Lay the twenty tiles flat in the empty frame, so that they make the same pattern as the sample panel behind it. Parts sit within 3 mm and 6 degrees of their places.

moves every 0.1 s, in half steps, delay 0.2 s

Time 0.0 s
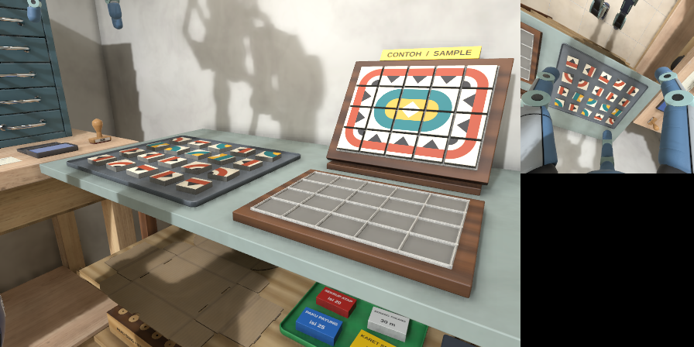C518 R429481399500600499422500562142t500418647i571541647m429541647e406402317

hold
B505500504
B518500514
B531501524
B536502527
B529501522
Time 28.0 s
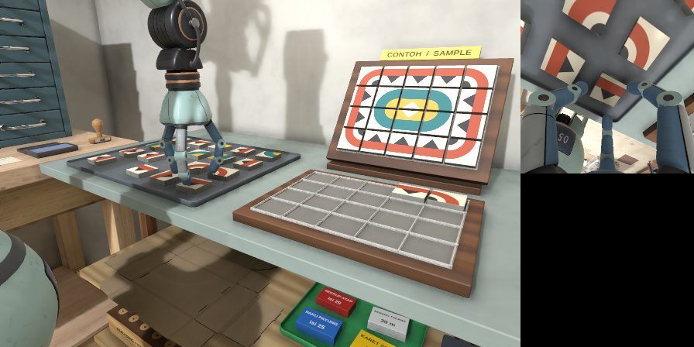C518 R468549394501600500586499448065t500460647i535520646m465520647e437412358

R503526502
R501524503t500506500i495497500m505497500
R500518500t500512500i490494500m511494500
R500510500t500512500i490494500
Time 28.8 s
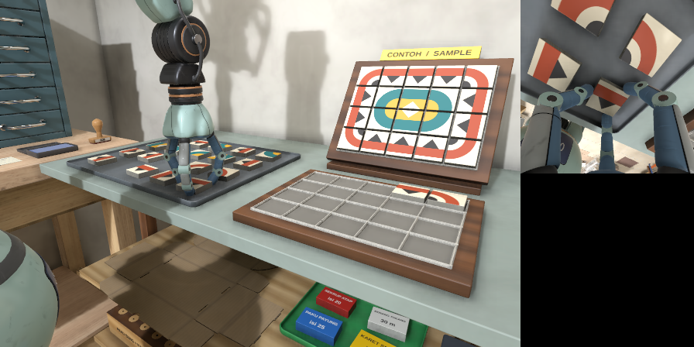C518 R468555394500600501586500449052t500469647i532517647m469517647e440415362

Rt500518492i470484486m529484486
Ri471486487
Rm529486487
hold
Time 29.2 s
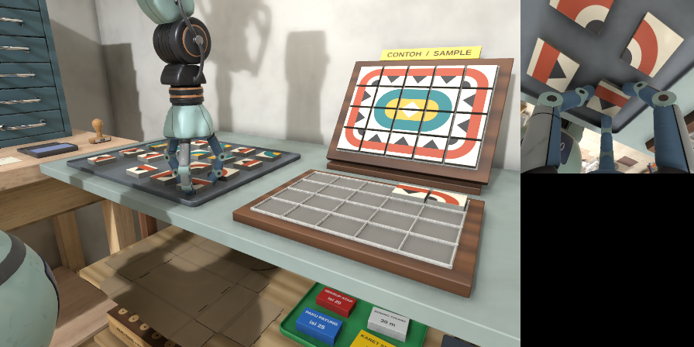C518 R468555394499600500586500449048t500471646i530516646m470515646e441416363

Rm529487487
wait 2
R502496501
R502488501
R504470500
R511454497i471487487m529488487
R535450493
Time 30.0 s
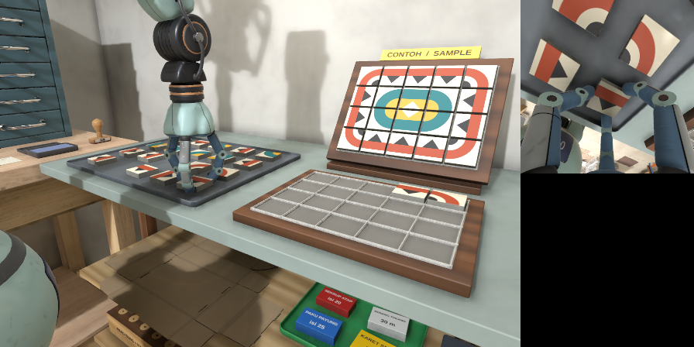C518 R468553394499600500586500449048t500471645i530516646m471516646e440415362

R556458490500502500500
R578472487
R597482484500502500500i470488487
R605492482500504500500
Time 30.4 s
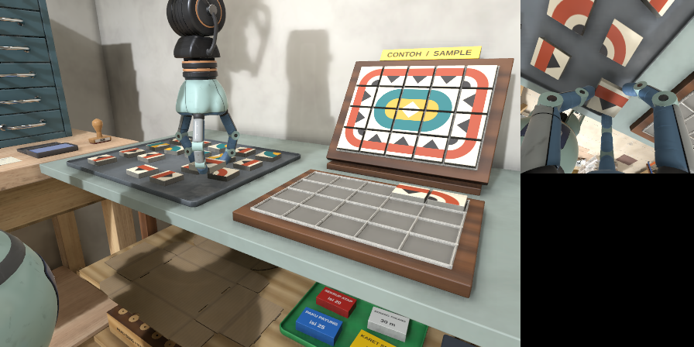C518 R477544393499600500586501448048t500472645i530516646m471516646e438412356

R605496482
R603500481498502499500
R602500483499504497500
R605500482
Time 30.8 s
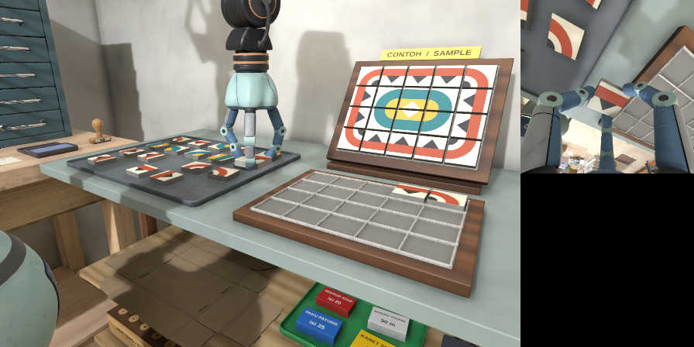C518 R500542390499600501585502447048t500472645i530516646m471516646e448416356

R605502482499502497500
R605504482498502499500i470488487m530489487
R604506484500504500500
R601510485
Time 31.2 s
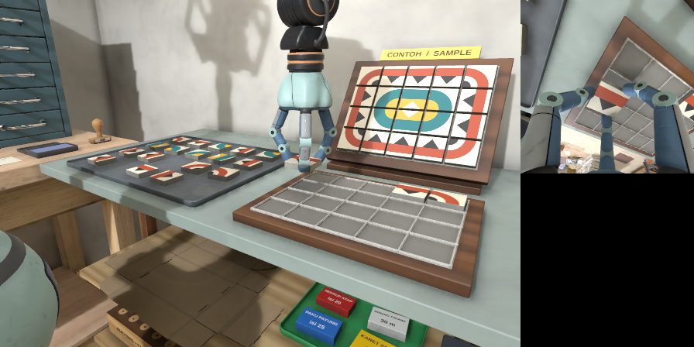C518 R522542386499600500583501445048t500472645i530516646m471516646e460423357

R595514483499502497500
R578514487499502497500
R560512490
R541510495t500516494i469489487
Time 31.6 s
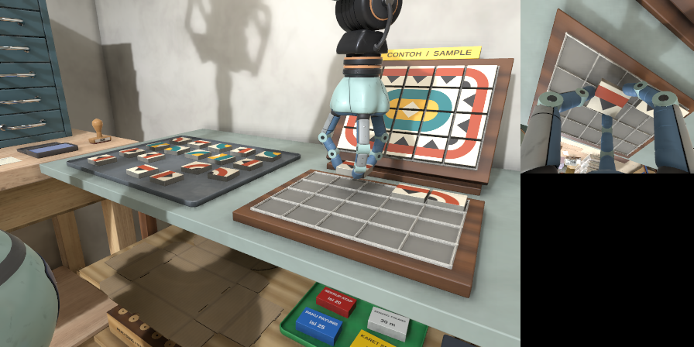C518 R544545383499600500582501443048t500472645i530516646m471516646e473435356

R524508496
R510504499
hold
R500500500
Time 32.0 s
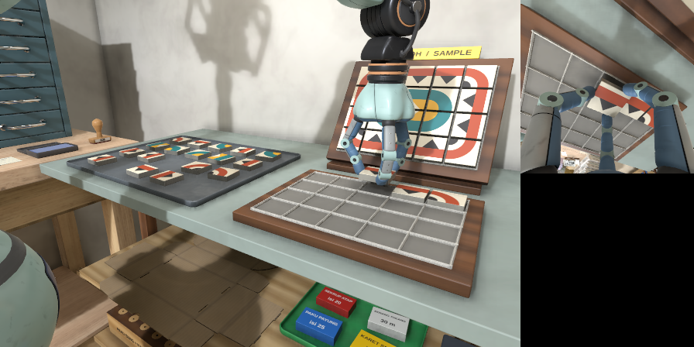C518 R552547382499600500582501443048t500472645i530517646m471516646e480442356

hold
R500500500500502500500
hold
hold
R498506499
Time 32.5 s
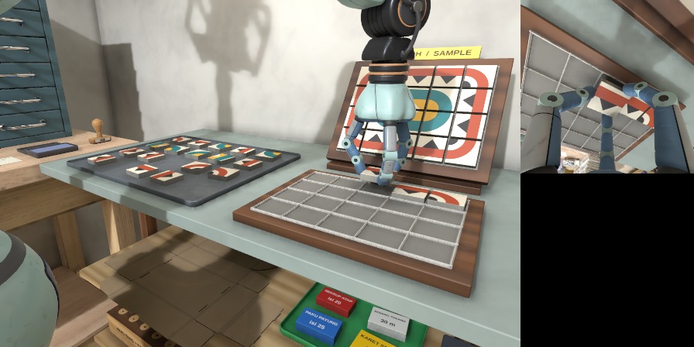C518 R552547382500600500582500442048t500472645i530517646m471516646e480442356

R498514499500502500500
R500518500t500514494i469489486m531490487
R500516500t500511496i477490491m523490492
R500512500t500504499i491497498m509497498
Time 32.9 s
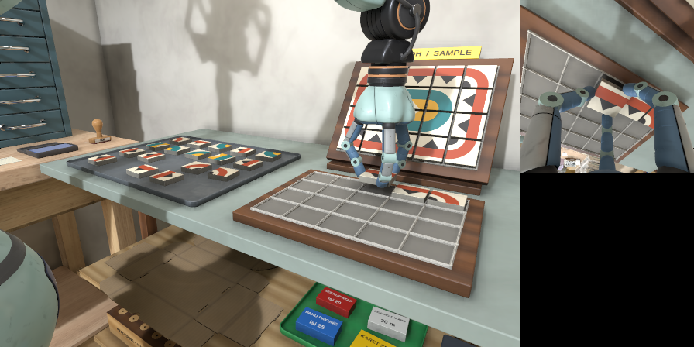C518 R552548382500600500581500442048t500472645i530517646m471516646e480443356

R500506500t500499500i501500500m499500500
R500502500t500497500i503502500m498501500
R500498500t500495500i504502500m496502500
R500488500t500491501i504503500m496503500
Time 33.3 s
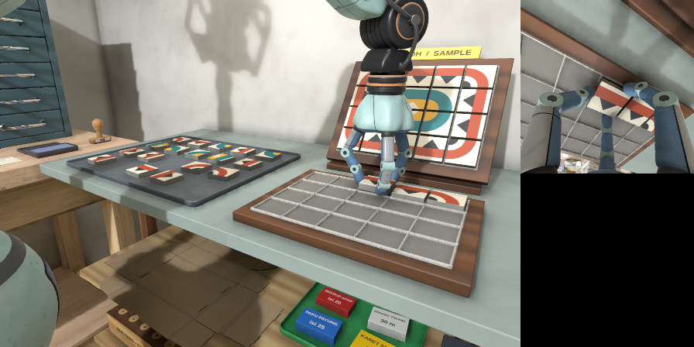C518 R552551382500600500581500441050t500471646i531518647m469517647e481444357

R500478500i502502500m497502500
R500482500i499500500m500501500
hold
Ri499499500
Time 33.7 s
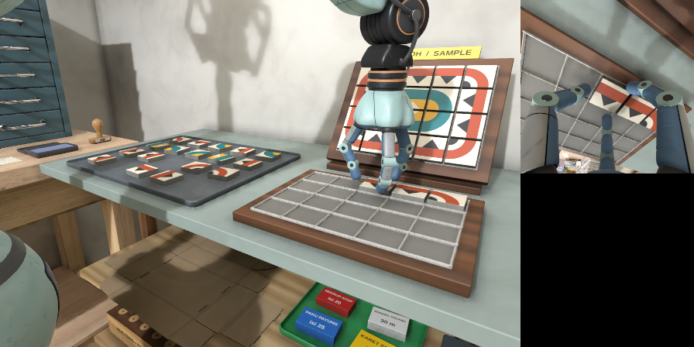C518 R552549382500600500581500441062t500463646i535520646m465519647e480443356

hold
R499498502t500498500i501501500m499501500
R495488504
R489480510
R474478526
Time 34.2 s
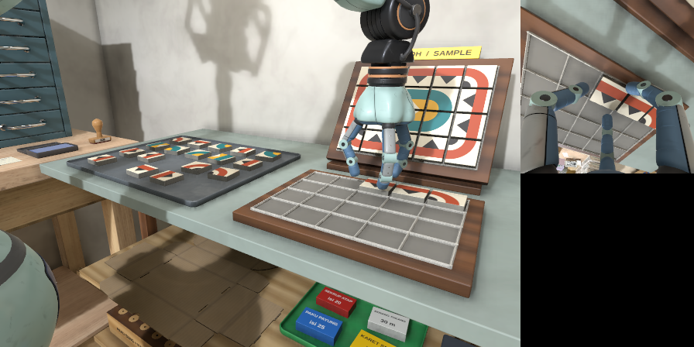C518 R552548382500600500581500441062t500461647i534520646m466520647e480443356

R458478545
R442484563
R430490575
R425496580
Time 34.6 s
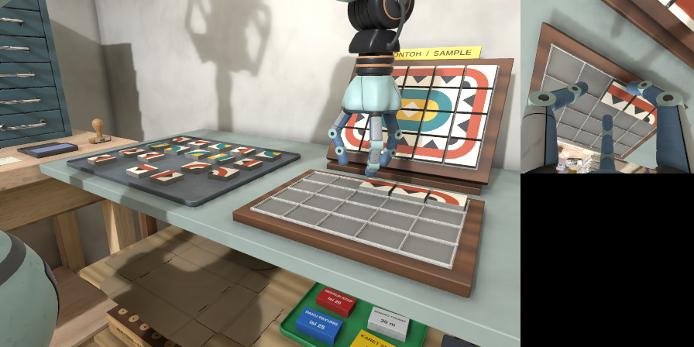C518 R546543388500600500581500441065t500460647i535520646m465520647e476438358

R422500584
R425500583
R424500582
R424500582
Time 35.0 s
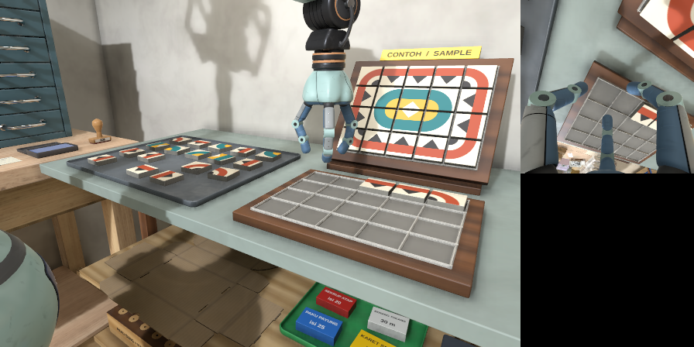C518 R532542402500600500581500441065t500460647i535520646m465520647e467434365

R424500582502498501500
R424500582
R424500582
R424500582
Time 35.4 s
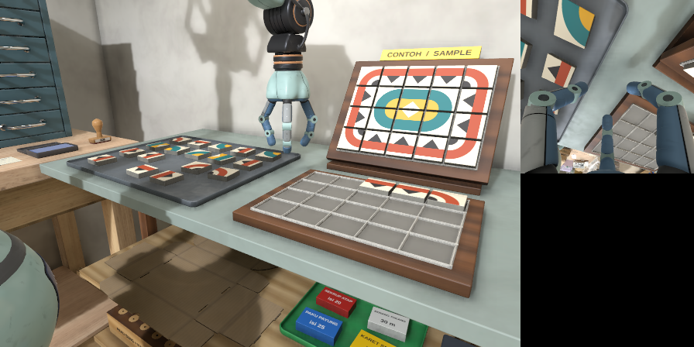C518 R513542422500600500581500442065t500460647i535520646m465520647e459432373

R425500583
R424500585
R422500584
R422502584
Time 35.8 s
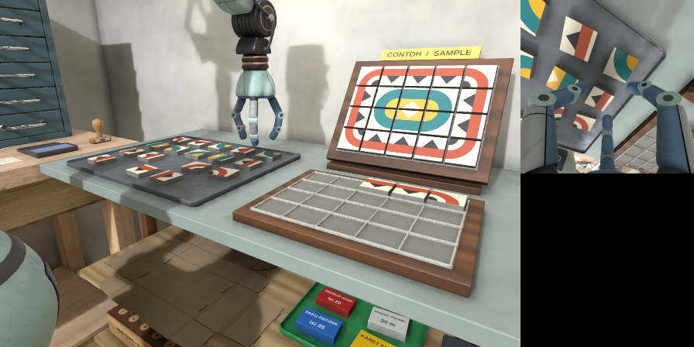C518 R496542440500600500581500442065t500460647i535520646m465520647e451433380

R424506582
R424508582
R425512580
R427514580502498501500
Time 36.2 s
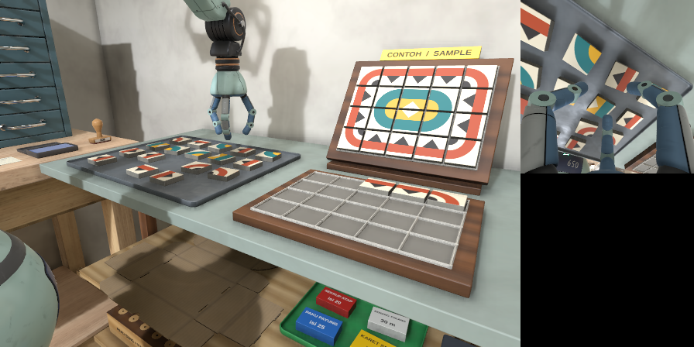C518 R479543457500600500581500442065t500460647i535520646m465520647e444438389

R429516576
R440518564
R454516547
R471512532
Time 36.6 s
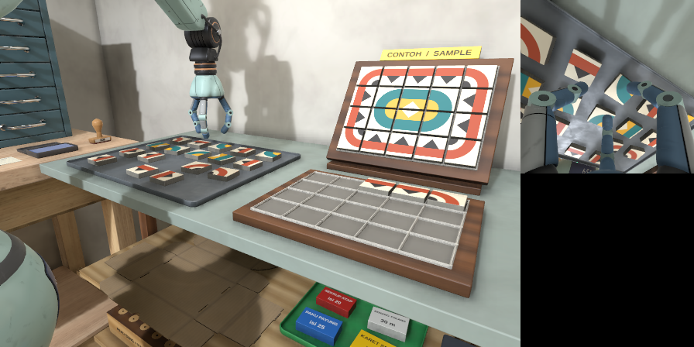C518 R463546474500600500582500443065t500460647i535520646m465520647e437447399

R484508518
R492506509
hold
hold
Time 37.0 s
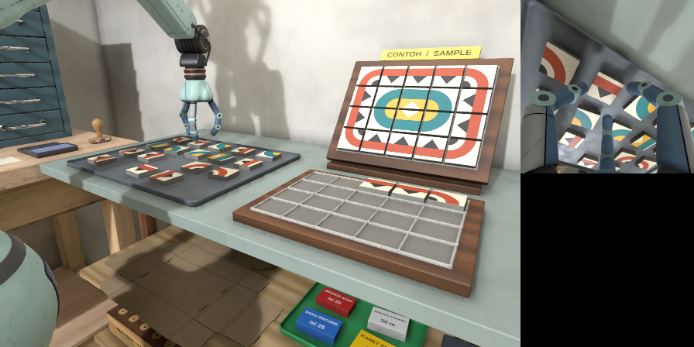C518 R456548481500600500582500443065t500460647i535520646m465520647e434453404

hold
hold
R500512500
R499522502
R499528502
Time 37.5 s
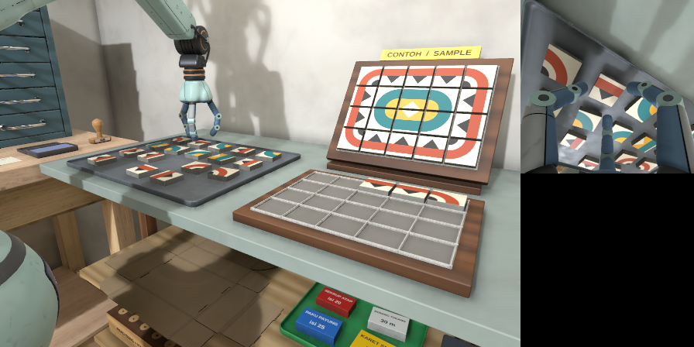C518 R455549482500600500582500443065t500460647i535520646m465520647e434453404

R499526502t500506500i495497500m505497500
R500520500t500512500i490494500m510494500
R500512500t500512500i490494500m510494500
Rt500512500i501500500m500500499
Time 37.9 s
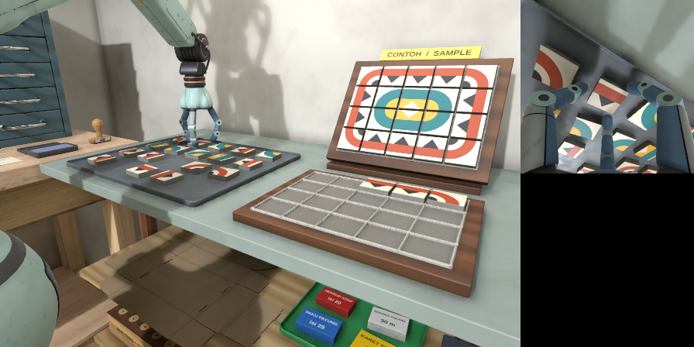C518 R455553482500600500582500443065t500460647i535520646m465520647e434456405

Rt500503499i493497498m507497498
Rt500510495i482490493m518490493
Rt500515492i471484487m529484487
Rt500517492i470485486m530484486
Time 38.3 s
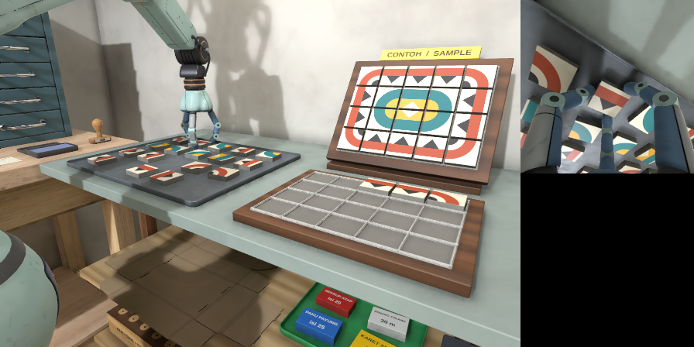C518 R455555482500600500582500443052t500471647i532518647m468518647e434456405

R500502500m529486487
Ri471487487
Ri471488487m529487487
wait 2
R500496500
R500486500
R503468495
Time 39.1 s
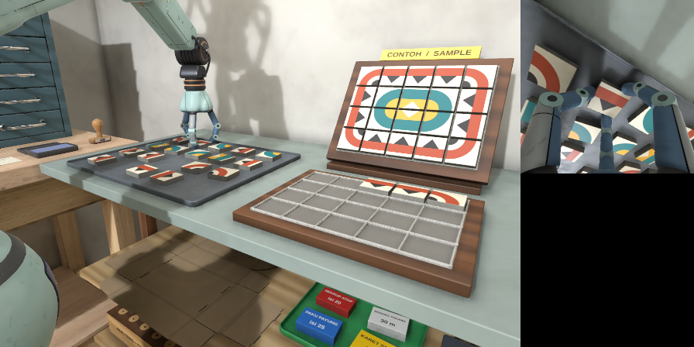C518 R455556482500600500582500443047t500472645i530515646m470516646e434456406

R509452489i470488487m530488487
R524450473
R542458455
R558470437498502499500i470489486m530488487
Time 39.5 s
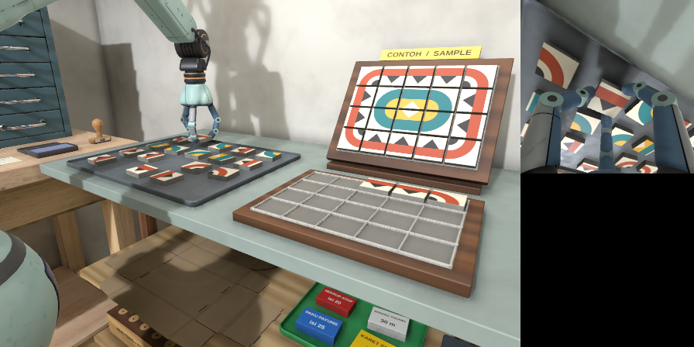C518 R456549481500600500582500443047t500473645i530516646m470516646e434452403

R568480424
R573490420
R576496418
R575500417t500515494i469489486m531489487
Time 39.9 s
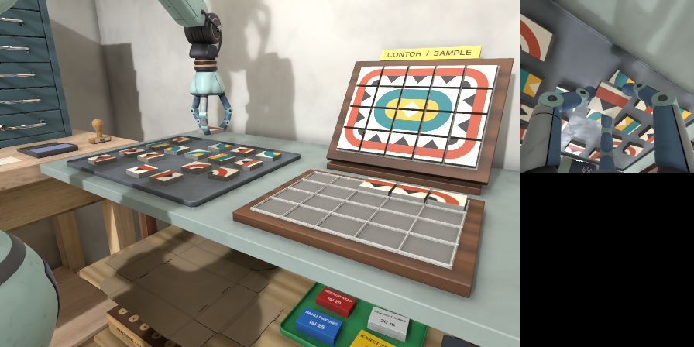C518 R467543469500600500582500442047t500473645i530516646m470516646e439442395

R575500417
R575500417
R576500415500502500500
R575500417
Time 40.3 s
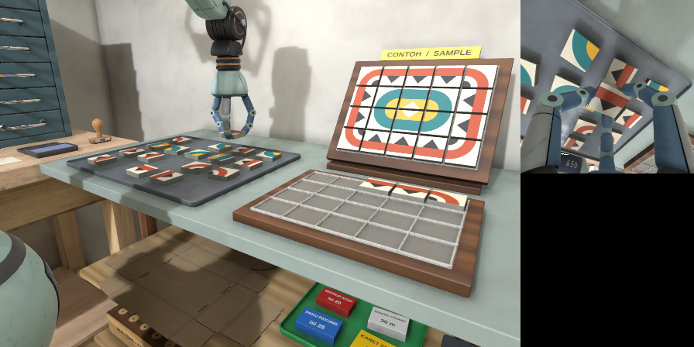C518 R484542451500600500582500442047t500473645i529516646m470516646e446435386

R575498417
R575500417498500499500t500514495i469489486m531489487
R575500417
R575500417
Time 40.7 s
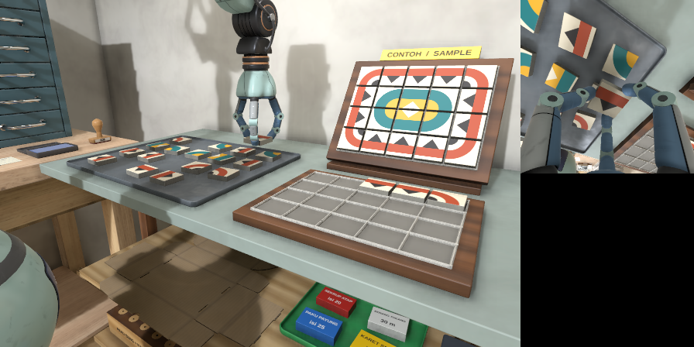C518 R500542433500600501581501441047t500473645i529516646m470516646e453432377

R575502417
R574506419498502499500
R574510419
R572512422t500513495i469490486m532490487
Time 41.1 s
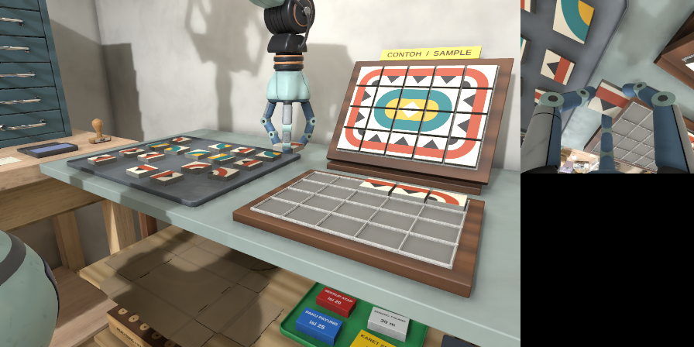C518 R517542416500600501581501441047t500473645i529516646m470516646e461431370

R568512424
R558512437
R545512450
R530508467
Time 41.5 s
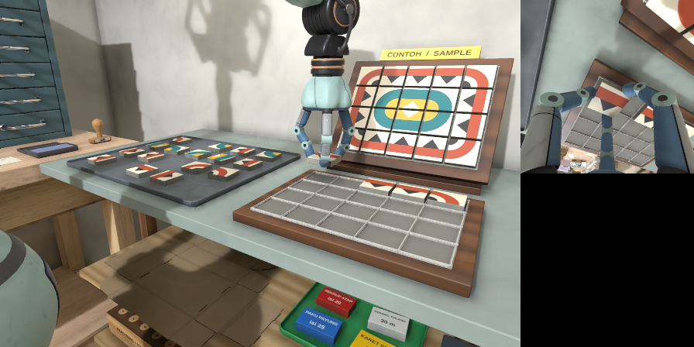C518 R533545399500600501580501441047t500473645i529517646m470517646e469434363

R517506480
R507504493
Rt500512495i469490486m532490486
R500500500
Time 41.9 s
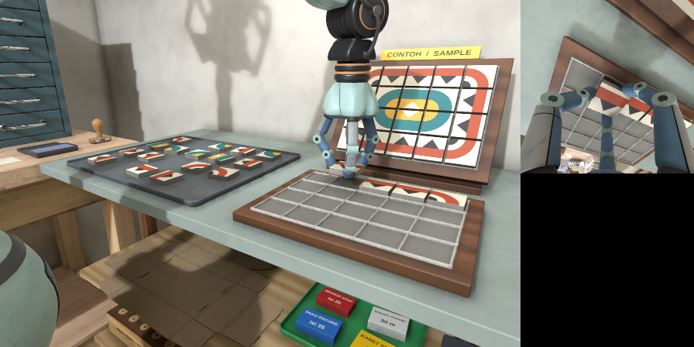C518 R540547391500600500580500441047t500473645i529517646m470517646e473437360

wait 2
R498506499t500511496i469491486m532491486
R499512497
R499514497
R499514497t500508497i475493491m525493491
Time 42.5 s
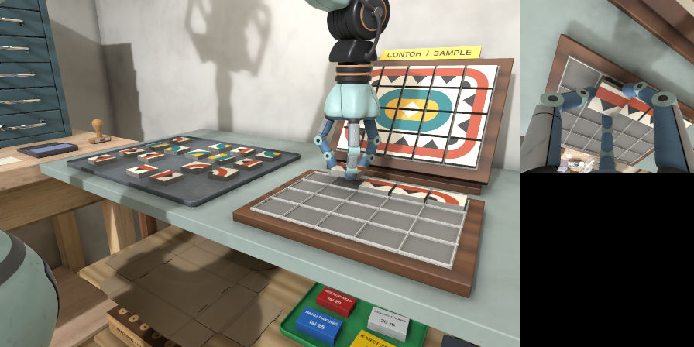C518 R540548391500600500580500441047t500473645i529517646m470517646e474437360

R498512499t500503499i491497498m509497498
R500510500t500499500i501500500m499500500
Rt500497500i502501500m497501500
R500498500t500495500i504502500m496502500
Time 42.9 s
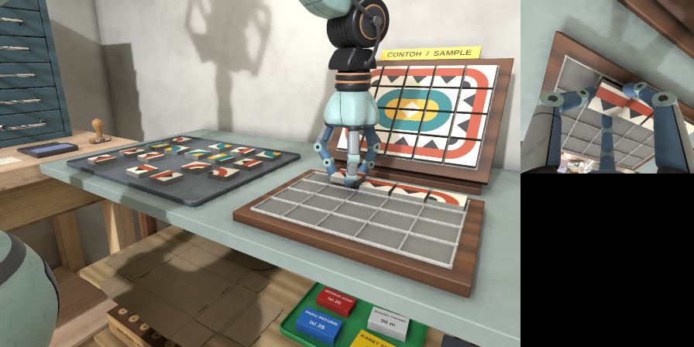C518 R540551390500600500580500441048t500473645i530517646m470517647e475439360

R500486500t500490501i504503500m496503500
R500478500
R500484500i500501500m500501500
R500494500
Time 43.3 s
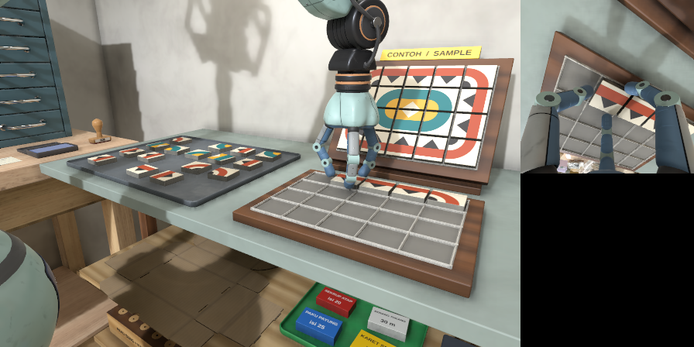C518 R540550390500600500580500441058t500467645i534519647m466519647e474438360

Rm502499500
hold
R498498499t500498500i501500500m499500500
R494488501m499501500
R488478504500498500500
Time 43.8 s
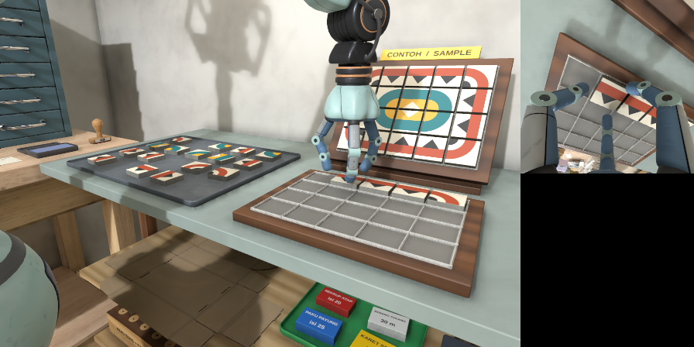C518 R541548390500600500580500441062t500462646i534520647m466520647e474437360

R467476512
R444480522500496500500
R420486531500496500500
R405490536500494500500
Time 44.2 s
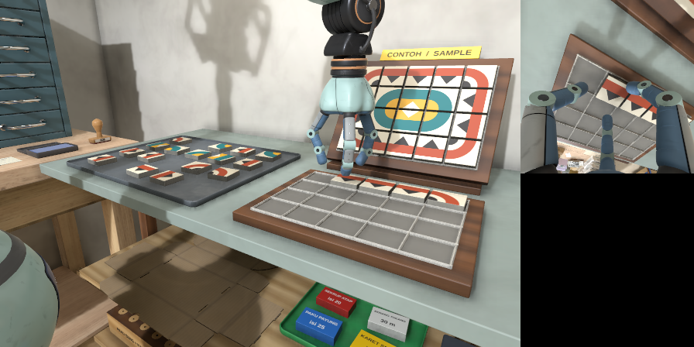C518 R538545391500600500581500441064t500460646i535520647m465520647e471434360

R400496537500494500500
R399500539499494502500
R396502539501494503500
R396502539501494503500
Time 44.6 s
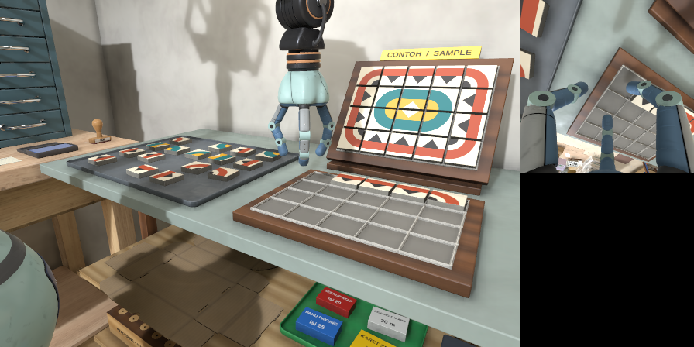C518 R518542398501600500583499445064t500460646i535520647m465520647e459425361

R400508537
R405516536500496500500
R423522530500494500500
R439524523
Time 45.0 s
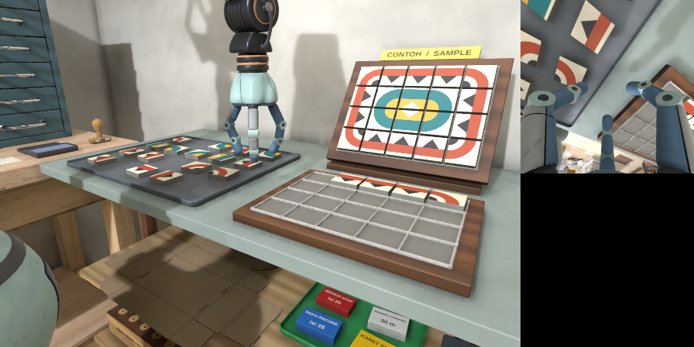C518 R495543406500600500585500448064t500460646i535520647m465520647e448420364

R460522515501498503500
R476518509
R491510504
R497504501
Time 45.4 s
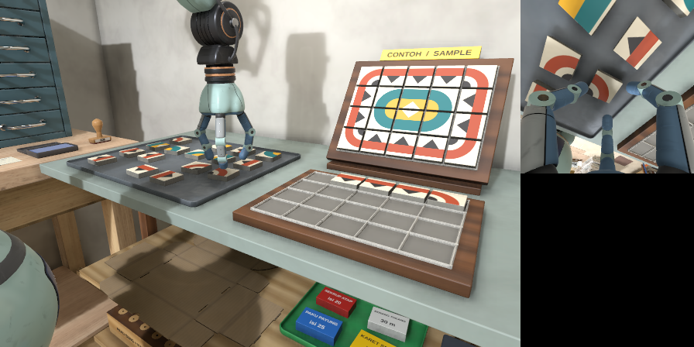C518 R481548411500600500587499450064t500460646i535520647m465520647e444419367

hold
R500500500
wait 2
R502510501
R503520502500498500500
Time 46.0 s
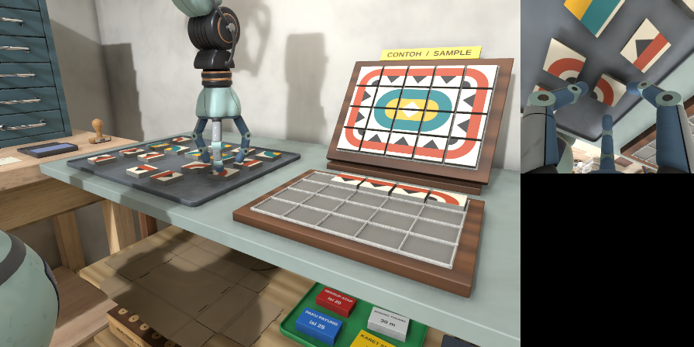C518 R480549411500600500587500451064t500460646i535520647m465520647e444420368

R504526500
R503524499t500505500i495497500m505497500
R502518501t500511500i489494500m510494500
R500512500t500511500m510494500
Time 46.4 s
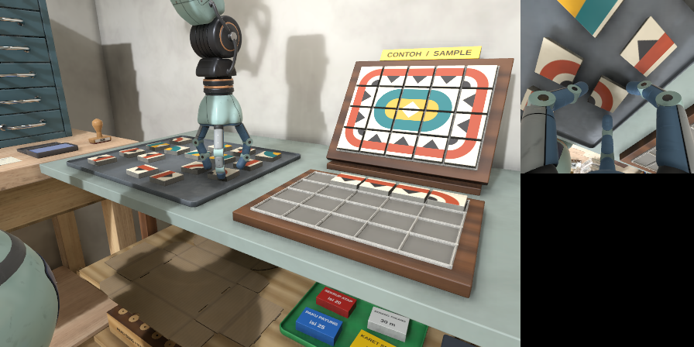C518 R480553411500600500587500451064t500460646i535520647m465520647e445422369

R500506500t500511501i500501500m500500499
Rt500502499i493497498m507497498
Rt500510496i482491493m518490494
R500504500t500516492i471484487m528484488
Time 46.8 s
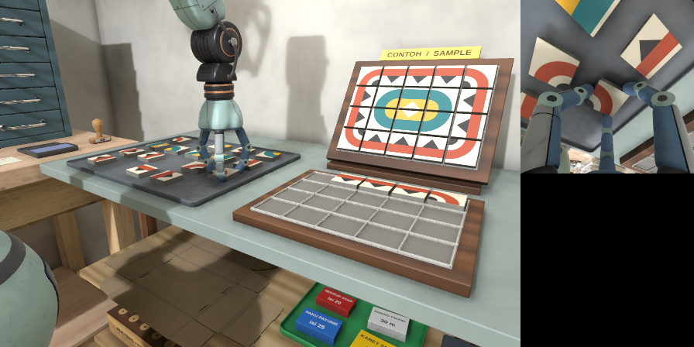C518 R480555411500600500587500451053t500470647i531517647m468518647e446423371

Rt500519491i470484485m530484486
Rt500518492i470485486
hold
Rt500517493m529486487
